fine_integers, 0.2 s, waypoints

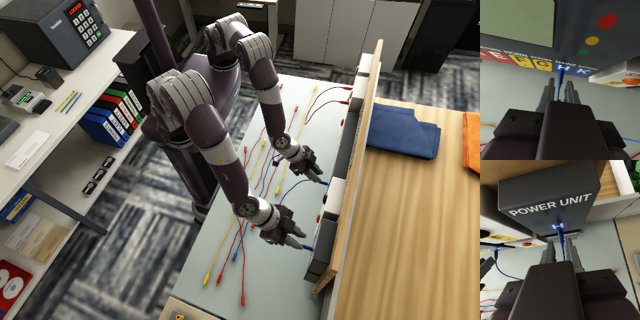R 523 -395 258, 64 1 -77, 0 -100 -1, 23. L 524 -113 145, 64 -1 -77, 1 -100 1, 23. Base. Camera 537 -629 1031, -29 47 -84, 92 36 -12
52346,-39494,25811,-29415,53,-10613,2264,52449,-11266,14543,29445,139,10704,2275,0,0,0

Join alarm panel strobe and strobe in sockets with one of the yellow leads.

49489,-37614,27408,-29656,1354,-10698,2264,49784,-7935,15866,29684,1300,10787,2275,14,0,5
